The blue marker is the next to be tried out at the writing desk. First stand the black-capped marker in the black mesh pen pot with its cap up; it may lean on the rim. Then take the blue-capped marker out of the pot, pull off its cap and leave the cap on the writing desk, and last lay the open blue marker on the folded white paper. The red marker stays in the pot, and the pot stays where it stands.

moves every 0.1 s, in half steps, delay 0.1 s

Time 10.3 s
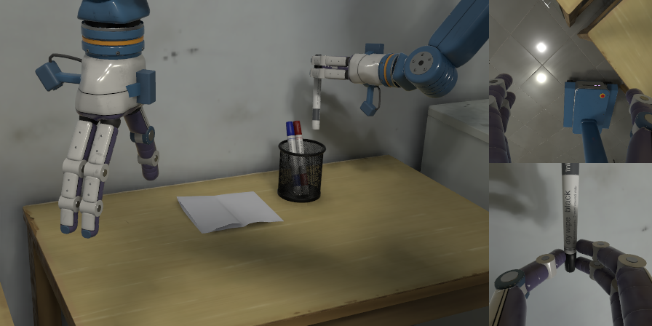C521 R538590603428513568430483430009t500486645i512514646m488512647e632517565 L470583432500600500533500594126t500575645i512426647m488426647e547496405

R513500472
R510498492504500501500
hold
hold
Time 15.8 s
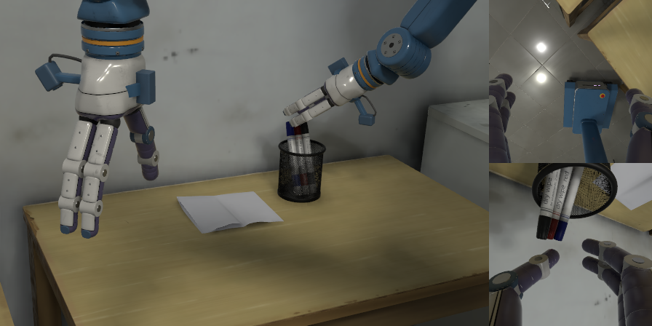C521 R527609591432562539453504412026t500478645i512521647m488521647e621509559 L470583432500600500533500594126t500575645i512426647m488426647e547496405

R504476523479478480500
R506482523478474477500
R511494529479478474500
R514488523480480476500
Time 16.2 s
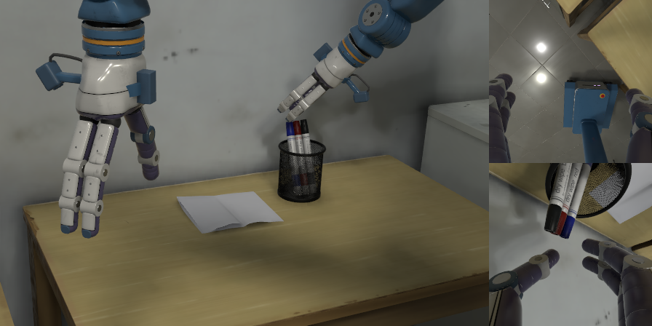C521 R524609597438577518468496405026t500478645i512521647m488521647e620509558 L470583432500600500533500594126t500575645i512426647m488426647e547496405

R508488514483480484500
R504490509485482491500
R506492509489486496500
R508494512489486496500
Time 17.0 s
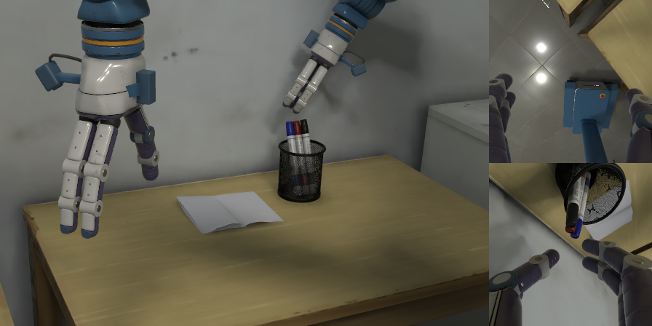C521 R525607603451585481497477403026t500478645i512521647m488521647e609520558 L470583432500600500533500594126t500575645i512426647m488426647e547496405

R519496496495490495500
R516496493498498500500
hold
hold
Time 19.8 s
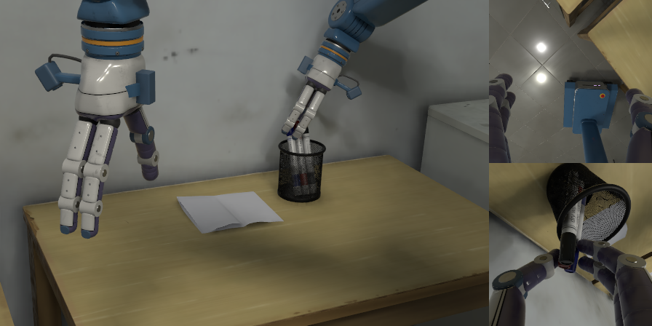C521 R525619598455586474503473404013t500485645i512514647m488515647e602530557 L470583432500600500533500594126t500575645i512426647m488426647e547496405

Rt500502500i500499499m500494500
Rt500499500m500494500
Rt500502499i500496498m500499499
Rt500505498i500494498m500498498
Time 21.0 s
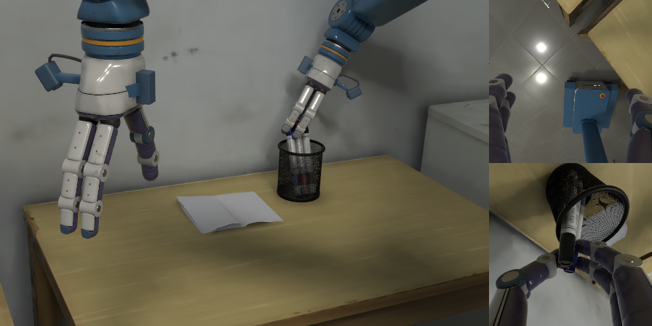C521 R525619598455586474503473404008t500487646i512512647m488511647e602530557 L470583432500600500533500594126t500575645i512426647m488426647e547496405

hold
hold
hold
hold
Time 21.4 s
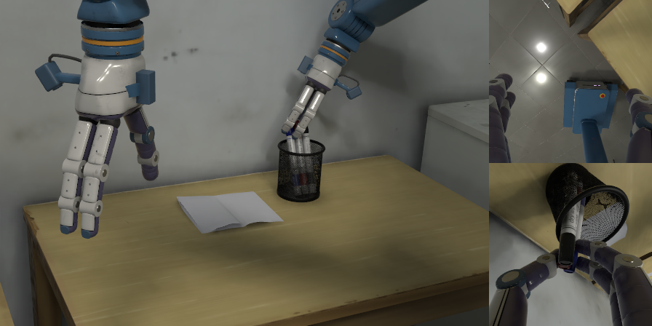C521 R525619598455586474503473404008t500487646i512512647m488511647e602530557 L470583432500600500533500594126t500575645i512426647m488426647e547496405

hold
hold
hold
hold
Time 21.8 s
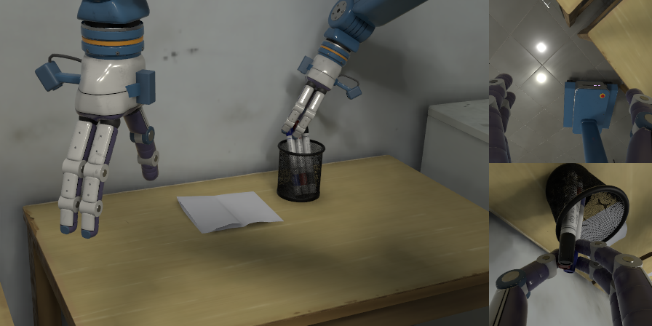C521 R525619598455586474503473404008t500487646i512512647m488511647e602530557 L470583432500600500533500594126t500575645i512426647m488426647e547496405

R509488496 Lt500491500i500510500m500510500
R509478496 Lt500488500i500512500m500512500
R509462496502502500500 Lt500489500i500511500m500511500
R509452496 Lt500491499i500511499m500511499
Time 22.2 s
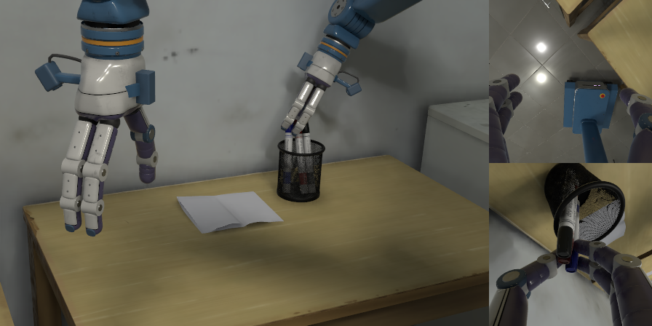C521 R524616597455586474503473404006t500487645i512510647m488511647e603529557 L470583432500600500533500594112t500566646i512436647m488436647e547496405

R509454496 Lt500493500i500511500m500511500
R509466496 Lt500494500i500511500m500511500
R509480498 Lt500494500i500512500m500512500
Lt500493500i500512500m500512500
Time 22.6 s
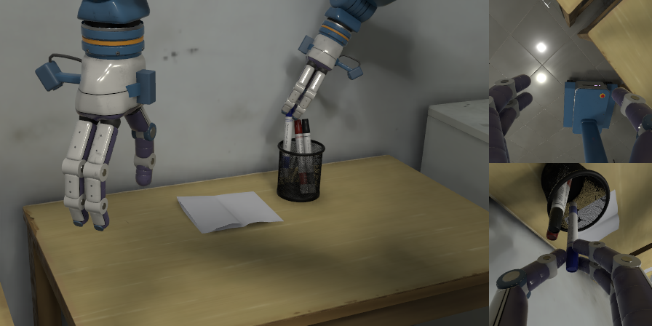C521 R524609597455586475503473404006t500488645i512510646m488512647e605523557 L470583432500600500533500594092t500557646i512448647m488448647e547496405

Lt500493500i500512500m500512500
Lt500492500i500512500m500512500
Lt500491500i500512500m500512500
R511496498502502500500 Lt500491500i500512500m500512500
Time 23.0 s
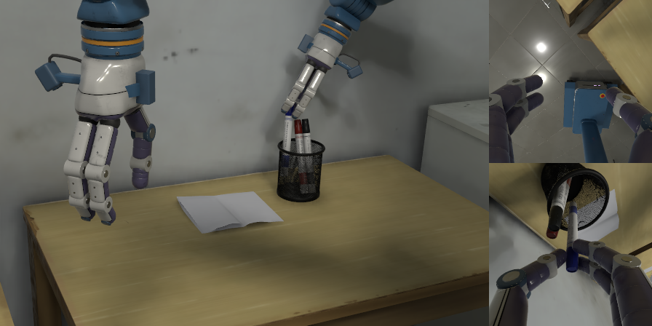C521 R524609597455586475503473404006t500488645i512510646m488512647e605523557 L470583432500600500533500594070t500549646i512462647m488462647e547496405

L507496497t500491500i500512500m500512500
Lt500491500i500506500m500506500
Lt500488500i500505500m500505500
Lt500488500i500504500m500504500
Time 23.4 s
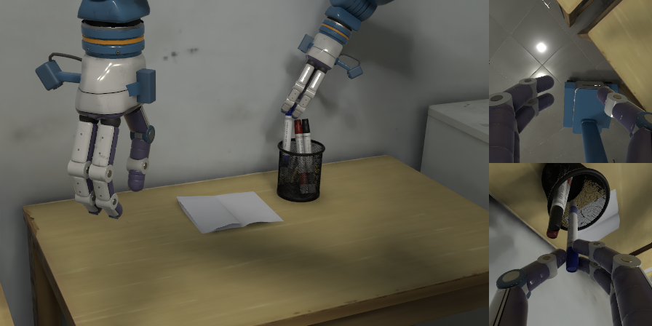C521 R524609597454586476503474404006t500488645i512510646m488512647e605522557 L470583432500600500533500594048t500538646i512473647m488473647e547496405

Lt500488500
Lt500498499i500504499m500504499
Lt500498499i500504499m500504499
R511486498i500497499m500496498 L510500502500496498500t500498500i500501500m500501500
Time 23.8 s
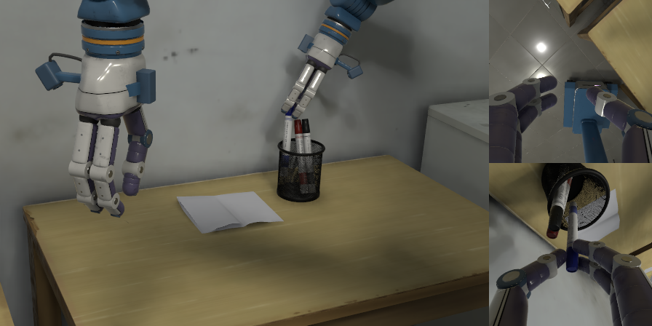C521 R524609597454586476503474404006t500488645i512510646m488512647e605522557 L470583432500600500533500594033t500528645i512477646m488477646e547496405

R513470496m500495498 L515506509501490494500t500493499i500503500m500503500
R517452497 L517512518502482488500t500492498i500503499m500503499
R518434499t500504499 L522516523503474482500t500498500i500498500m500498500
R518426499i500497499m500496499 L528522526504468480500t500501501
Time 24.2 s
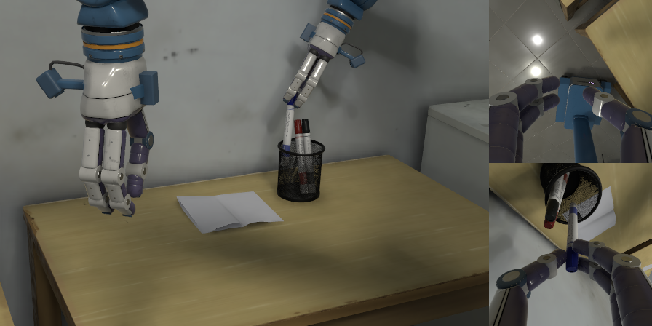C521 R525602597454585476503474404006t500487645i512510646m488511646e608519557 L472585435507600501523497597024t500522644i512480646m488480646e546498407

R518426499 L530526526502468478500
R512436478496502497500 L532526524502468478500
R501450441491506496500 L536528523502468478500
R495466411487508493500 L539530522503468476500
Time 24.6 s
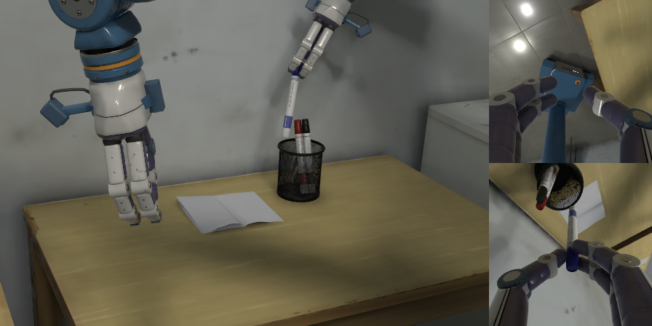C521 R526587594455585475502472404005t500488646i512509646m488511647e613510556 L477590442521598506498494600030t500524645i512477646m488477646e542506409

R491478398485512493500t500504498m500496498 L541530522503468474500
R490492394483516493500 L543532522503468474500
R489506396481518490500t500505498i500497499m500495498 L545534521503470476500
R488518394480522490500t500506498i500496499m500494498 L547536521503468474500
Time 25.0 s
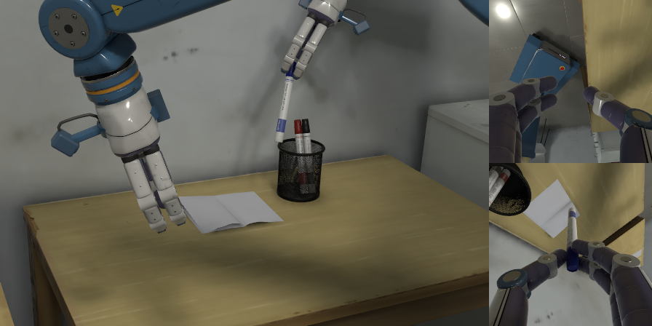C521 R522584572456584469491462408005t500488645i512509646m488511646e615500551 L481595448533593515474494596030t500524646i512477646m488477646e539513411

R488524394478526488500 L545532521503468474500
R488526392478530488500 L545532519501468474500
R486524393480530488500 L545532519501468474500
R488526394482530486500 L547532521503468476500
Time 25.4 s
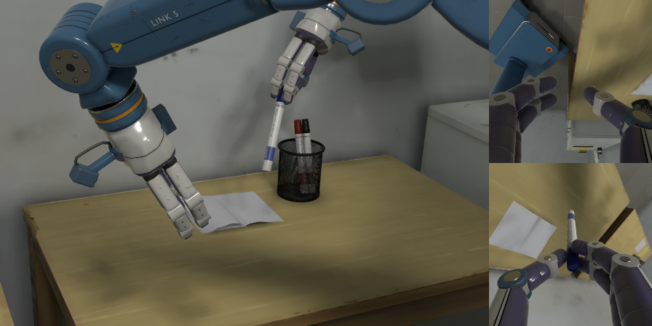C521 R517590548457583465470450419004t500488645i512509646m488511647e610494543 L486600455542587526451498587030t500524646i512477646m488477646e537519411

R490528392482530486500 L545532521503468476500
R490528392484528487500 L541528520503468476500
R490530392486528487500 L539528522503468476500
R490532392486526487500 L538526524503468476500
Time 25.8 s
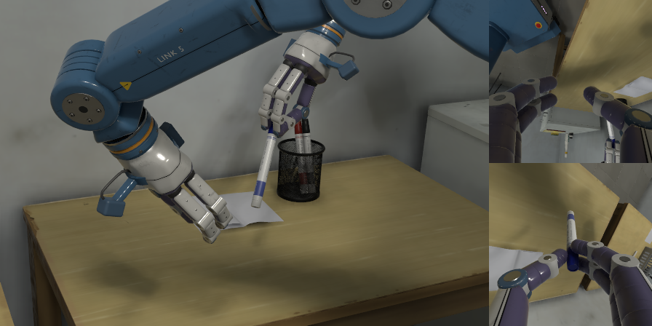C521 R514596526458584465448447433004t500489645i512508646m488511647e600489529 L490604462547579539432504573030t500524646i512477646m488477646e536522412

R488532390488524488500 L536524523504468478500
R489528398490520490500 L534522527504468480500
R492522415493514495500 L530520526504468480500
R496514444494508499500 L524516525503472482500
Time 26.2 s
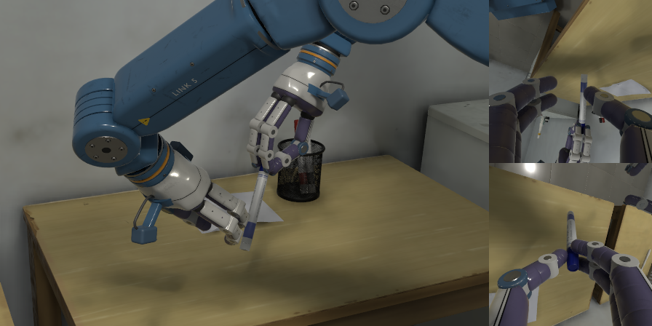C521 R511602504460586467433448447004t500489645i512508646m488511647e589489507 L495609468547571552418514555030t500524646i512477646m488477646e536523412

R499506471 L520512522505476487500
Rt500504498m500495498 L516506513503484493500
Rt500503499i500498499 L511500504
L508498500500498498500
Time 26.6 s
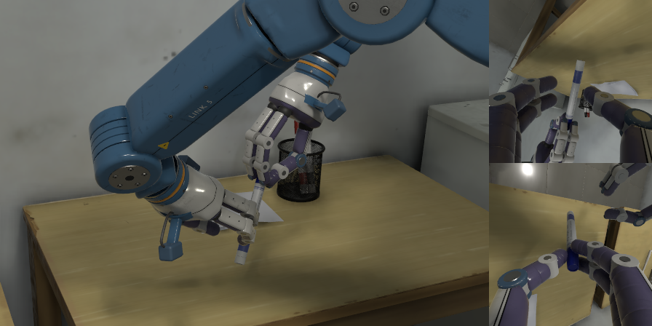C521 R510604500460585466431447450004t500488645i512508646m488511647e586490500 L498612472545566560412521543030t500524646i512477646m488477646e536523413

hold
Rm500496499
hold
L506498501502502502500
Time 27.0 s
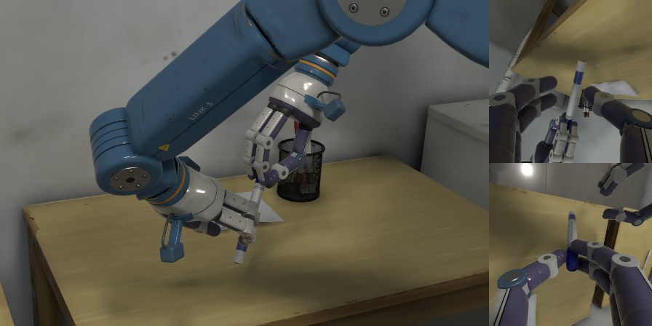C521 R510604499460585466432447450005t500488646i512508646m488511647e586490500 L498612472545566560412522542030t500524646i512477646m488477646e536523413

L506506509507504503500
L509518518513508505500
L515532529517510505500
L520540534519512506500
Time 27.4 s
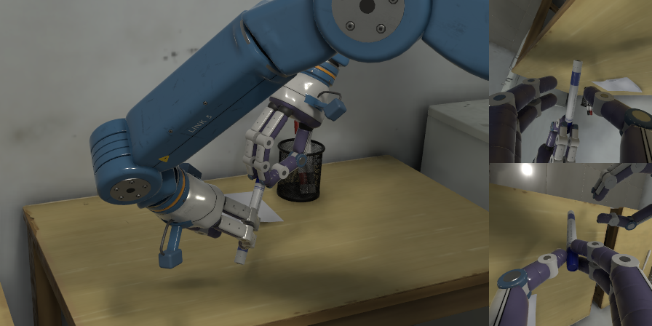C521 R510604499460585466432447450005t500488646i512508646m488511647e586490500 L498615475547563562414517548030t500524646i512477646m488477646e535527414

L526536534513508505500
L527524528
L525514519
L520508512
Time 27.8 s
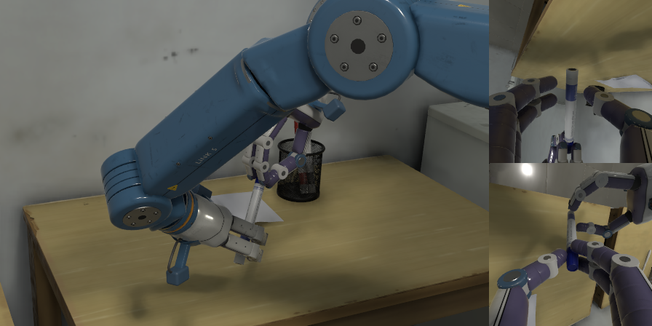C521 R510604500460585466432447450005t500488646i512508646m488511647e586490500 L502623483548559564416511553030t500524646i512477646m488477646e536536417

L514504503
hold
hold
hold
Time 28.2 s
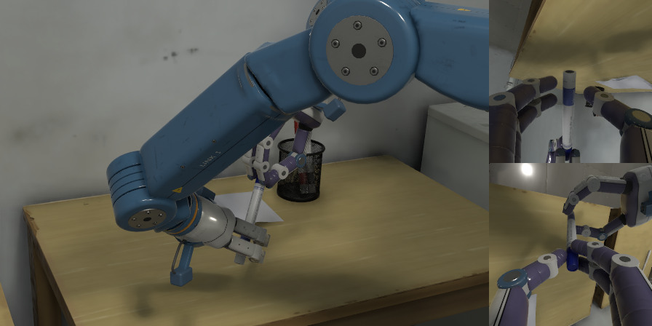C521 R510604500460585466432447450005t500488646i512508646m488511647e586490500 L502624484548559565416510553030t500524646i512477646m488477646e536537418

L515498495t500495500i500504500m500504500
hold
Lt500495500
Lt500495500i500504500m500504500
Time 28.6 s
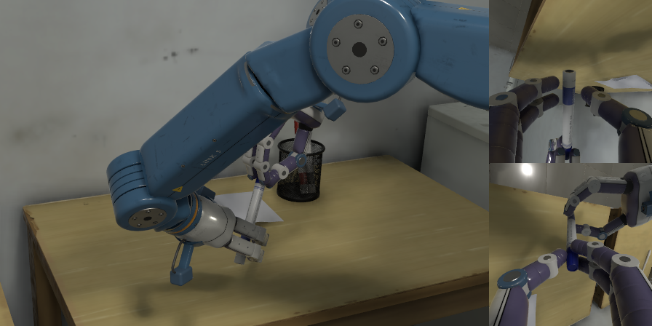C521 R510604500460585466432447450005t500488646i512508646m488511647e586490500 L502624484547559565415510552023t500520646i512480646m488480646e536537418

Lt500495500i500504500m500504500
Lt500495500i500504500m500504500
Lt500495500i500504500m500504500
Lt500495500i500504500m500504500
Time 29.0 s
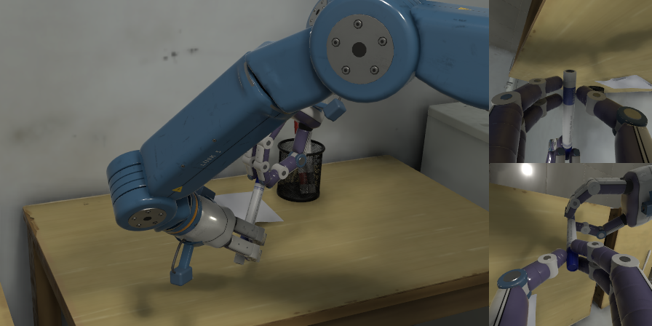C521 R510604500460585466432447450004t500488646i512508646m488511647e586490500 L502624484548559565415510552014t500515646i512484646m488484646e536537418

Lt500499500i500504500m500504500
Lt500496498i500502499m500502499
Lt500489495i500507497m500507497
Lt500481491i500512495m500512495
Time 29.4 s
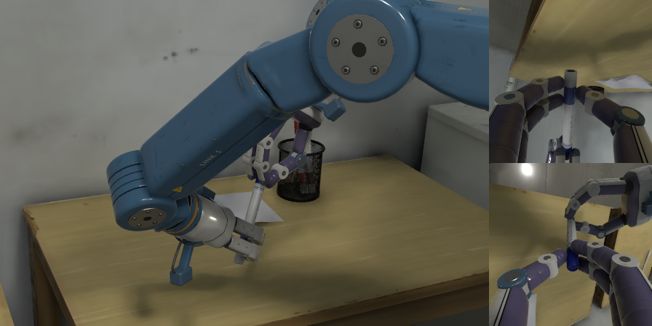C521 R510604500460585466432447450004t500488646i512508646m488511647e586490500 L502624484548559565416510552011t500514646i512485647m488485647e536537418

Lt500481490i500514494m500513494
Lt500482491m500514494
Li500515494
hold
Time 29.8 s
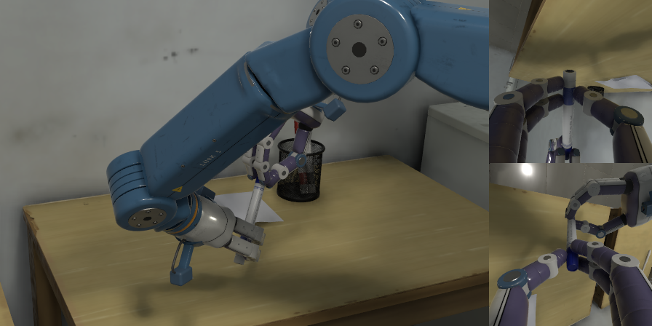C521 R510604500460585466432447450004t500488646i512508646m488511647e586490500 L502624484548559565415510552008t500511645i512486646m488486646e536537418

hold
Rt500507497i500497498m500493497
Rt500510496i500495498m500491496
hold
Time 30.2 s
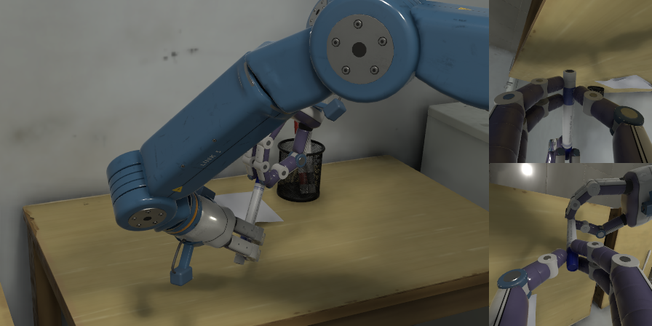C521 R510604500460585466432447450004t500488645i512508646m488511647e586490500 L502624484548559565415510552008t500511645i512486646m488486646e536537418

Ri500494498m500491496
hold
hold
R507496497
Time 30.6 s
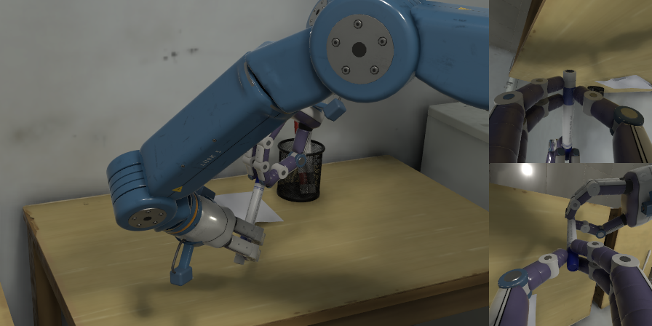C521 R510604500460585466432447450003t500489645i512508646m488510646e586490500 L502624484547560565415510552008t500511645i512486646m488486646e536537418

R506494499
R506492501
R506492501500500500500t500511496i500492497m500490496
R506490501t500512494i500492496m500489495
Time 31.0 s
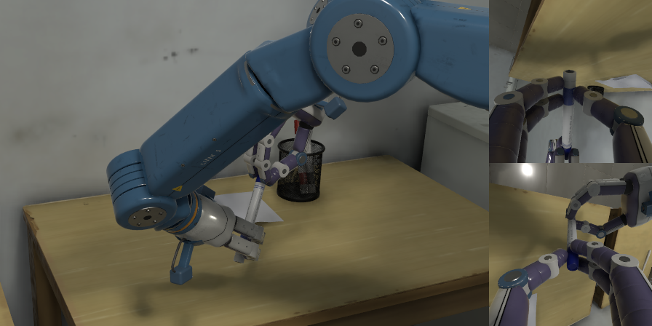C521 R510603500460585466431447450003t500489645i512508646m488510646e586489500 L502623484547559565415510552008t500511645i512486646m488486646e536537418

R506488503t500514493i500490495m500487494
R507486503
R509484506t500513494i500492497m500486494
R511484508t500508497i500502502m500488496
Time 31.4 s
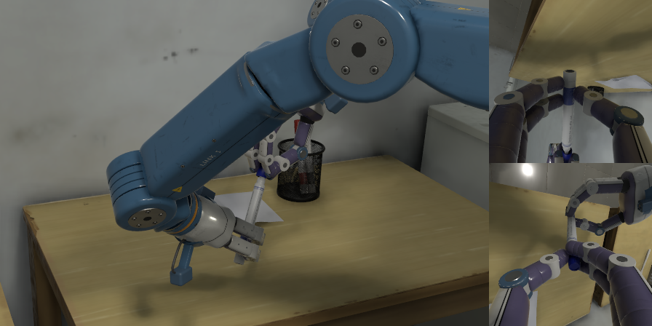C521 R511601501460585466431447450000t500491644i512502643m488511646e588488501 L502624484548559565416510552008t500511645i512486646m488486646e536537418

R512478512i500504503m500488495
R513470517i500505503m500487495
R512466521m500486494
R510476512
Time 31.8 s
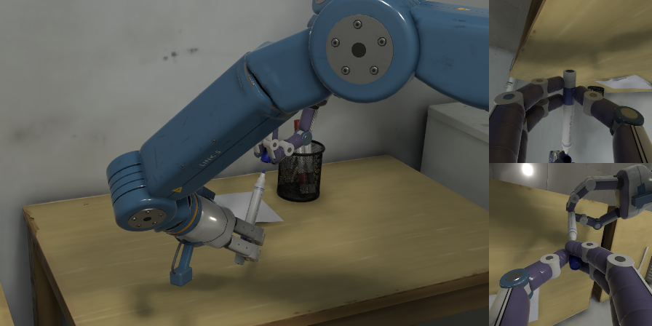C521 R512596505460585466431447450000t500491645i512502644m488511647e591485504 L502624484548559565416510552008t500511645i512486646m488486646e536537418

hold
hold
hold
hold
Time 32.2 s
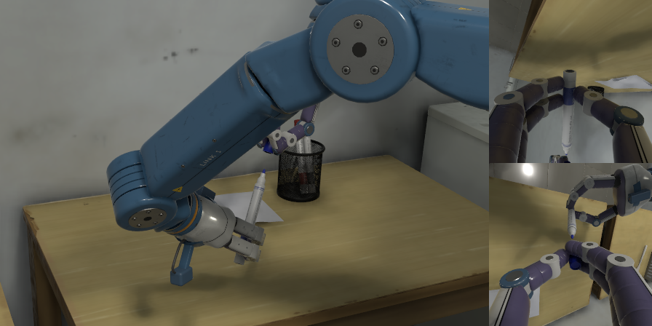C521 R513594506460585466431447450000t500491645i512502644m488511647e593484506 L502624484548559565416510552008t500511645i512486646m488486646e536537418

hold
hold
hold
R493504507506494499500 L511496498503504505500
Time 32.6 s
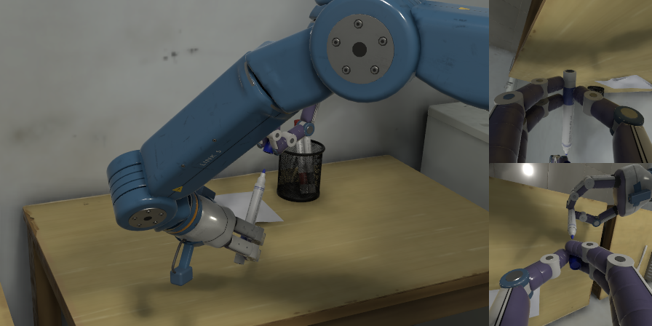C521 R513594506460585466431447450000t500491645i512502644m488511647e593484506 L502624484547560565415510552008t500511645i512486646m488486646e536537418

R478512518513488496500 L506492501506508511500
R466522528519482496500 L502490502509512518500
R459532535525476495500 L499488504512516523500
R464550530528474493500t500509496m500484493 L497486506512516525500
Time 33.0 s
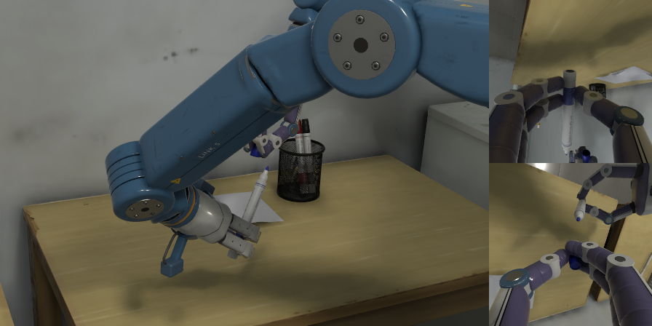C521 R507598511466590471436456437000t500491645i512502644m488511647e589488507 L500622485545561565419497559008t500511645i512486646m488486646e536536419

R471566523528474493500t500511495i500502501m500483492 L499486504512516525500
R478576518528476493500t500512494i500501500m500482491 L502488502514516525500
R481582517528474493500 L501488504514518525500
R481582515527474495500 L501488504512518525500
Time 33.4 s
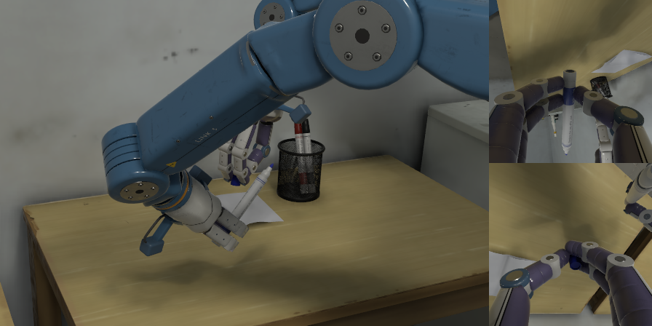C521 R500613517477596485448474418000t500491645i512502644m488511647e579501506 L495619488540564566430475567008t500511645i512486646m488486646e537534419

R481586515527474495500i500502501 L501490504512516525500
R486582512525478495500 L502490502512516525500
R492582509521482496500 L504490501514516525500
R497574504 L504492501514516523500
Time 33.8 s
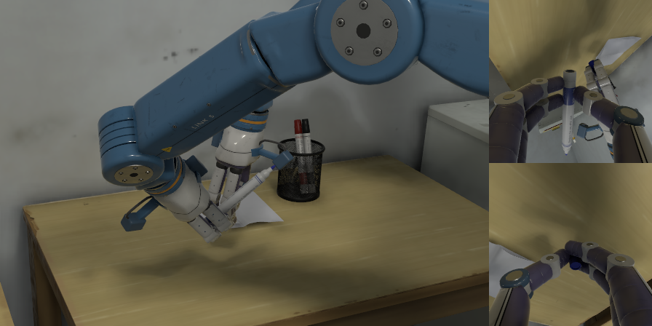C521 R496632521484599499463493407000t500491645i512502644m488511647e570518505 L491615490535565567447455572008t500511645i512486646m488486646e537533420

R504562499504498501500 L504492501512516523500
R506542499 L506492501512518525500
R507518497t500509496i500505503m500484493 L506492501512518525500
R507504497t500507497i500506503m500486494 L506494501512516525500
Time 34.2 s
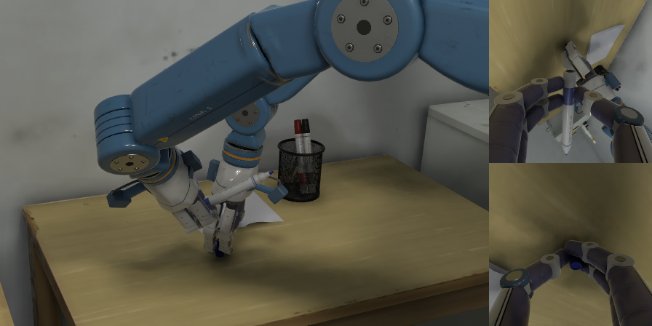C521 R495644522484599502465497406000t500491645i512502644m488511647e567530505 L487612492530565570467439572008t500511645i512486646m488486646e537533420

L506494499512516523500
Rm500485493 L506494499512516523500
L508496500512518523500
Rt500508496i500498498m500491497 L508496500512518523500
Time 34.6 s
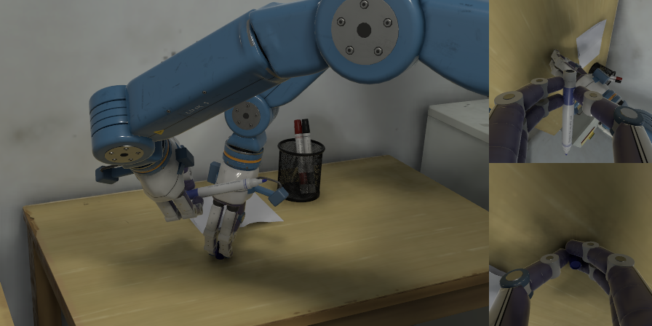C521 R495645522484599502465497406000t500491645i512503645m488511647e567531505 L483609495526564572490427568008t500511645i512486646m488486646e537533420

L511496498512516523500
L515498495509512516500t500484492
Ri500500501m500489495 L520500494506510511500
L524508490503506505500
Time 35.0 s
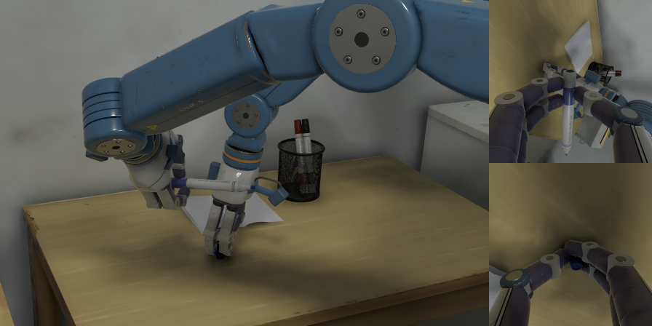C521 R495645522484599502465497406000t500492644i512502643m488512647e567531505 L479606497523562575512422561008t500511645i512486646m488486646e537535419

hold
L531512488
hold
hold
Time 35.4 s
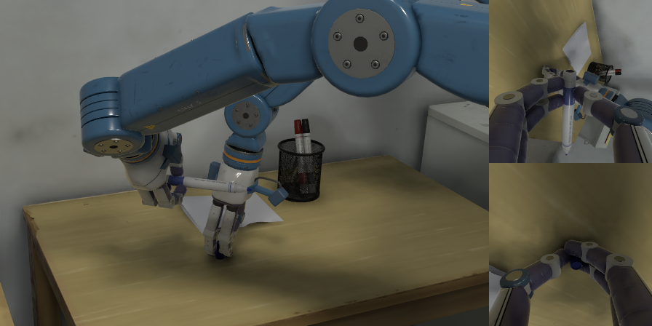C521 R495645522484599502465497406000t500492644i512502644m488512647e567531505 L478606497522561576515421559008t500511645i512486646m488486646e537536419

hold
R505496497 L535516486
hold
hold
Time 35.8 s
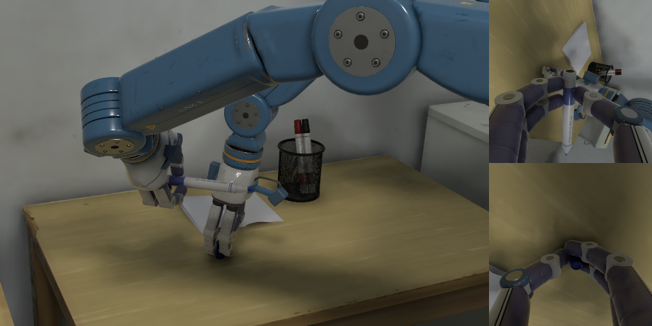C521 R495645522484599502465497406000t500492644i512502644m488512647e567531505 L478606497522561576515421559008t500511645i512486646m488486646e537536419

L533514486
hold
hold
Rt500495498i500503502m500505499
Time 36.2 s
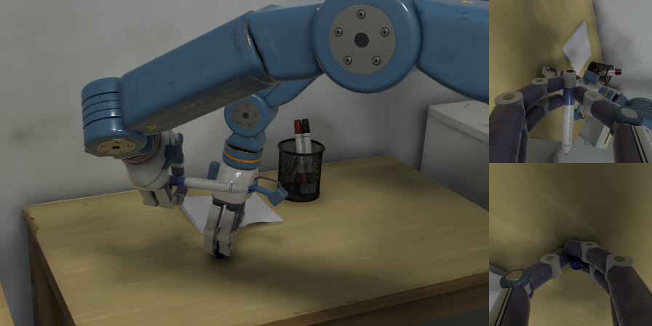C521 R495645522484599502465497406000t500492644i512502644m488512647e567531505 L479606497522561576515421559008t500511645i512486646m488486646e537535419

Ri500505503
Rt500495498
Rt500492500i500506503m500505499 L533514486497500493500
Rt500493502m500505499
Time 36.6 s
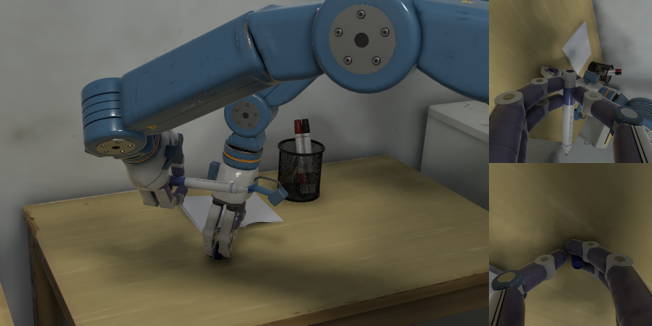C521 R495645522484599502465497406007t500487642i512504646m488517646e567531505 L479606497522561576515421559008t500511645i512486646m488486646e537535419

Rt500496502i500503501m500506500
Ri500501499m500508501
Ri500499498m500511502
Ri500497497m500505501
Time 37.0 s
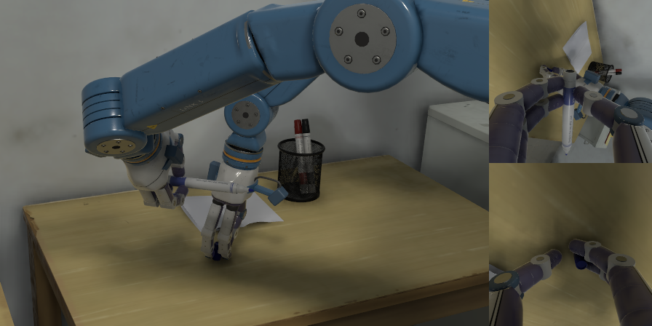C521 R495645522484599502465497406017t500481644i512506647m488524646e567531505 L479606497522561576515421560008t500511645i512486646m488486646e537535419

Rt500499501i500498499m500500501
Rt500498501i500501500m500497500
hold
R505494497t500494500i500518501m500497499
R505484497i500519501
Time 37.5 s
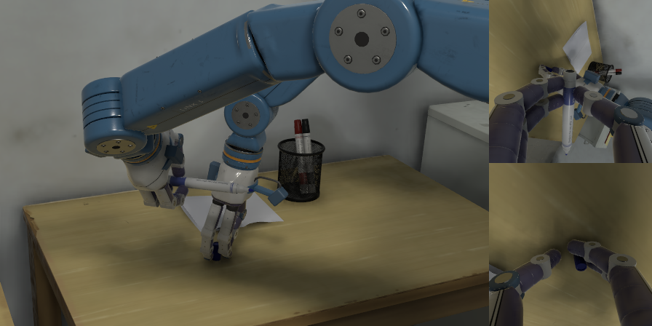C521 R495645522484599502465497406019t500480645i512505645m488527647e567531505 L479606497522561576515421560008t500511645i512486646m488486646e537535419

R505470497
R507454493498498502500
R508438489494498501500m500499500
R512424482485498501500
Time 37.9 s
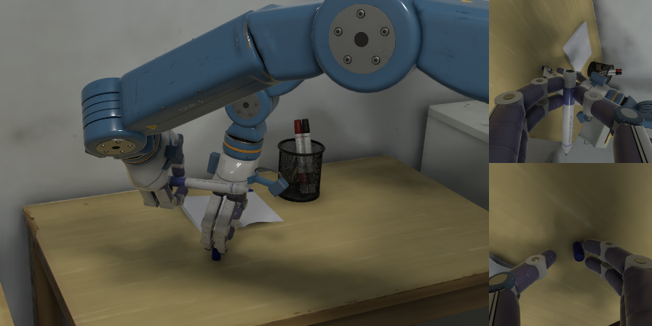C521 R495639522483599502466496406032t500475645i512523646m488525647e568526505 L479606497522561576515421560008t500511645i512486646m488486646e537535419

R517414477477496502500
R517408475473494503500
R516408470473494503500
R513412466471494503500
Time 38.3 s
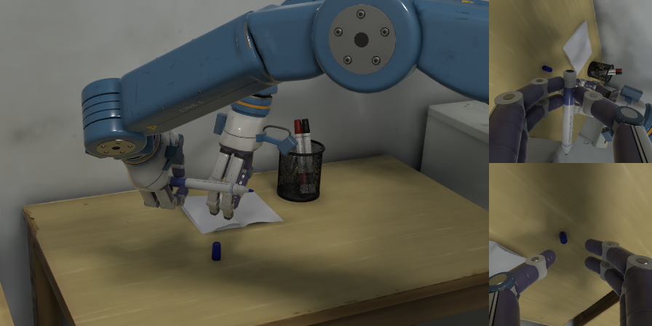C521 R497622517482598488468483407032t500475645i512524646m488524647e573512506 L479606497522561576515421560008t500511645i512486646m488486646e537535419

R508414459469494502500
R503422452469494502500
R498428449469494502500
R498440455471494503500 Lt500484493i500516493m500515494
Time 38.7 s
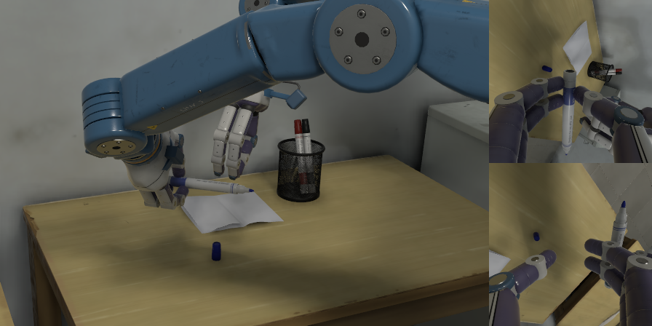C521 R498604509480593467472463411032t500475645i512524646m488524647e578502507 L479606497522561576515421560008t500511645i512486646m488486646e537535419

R499454465477496502500
R502474480487498502500
hold
L531514488
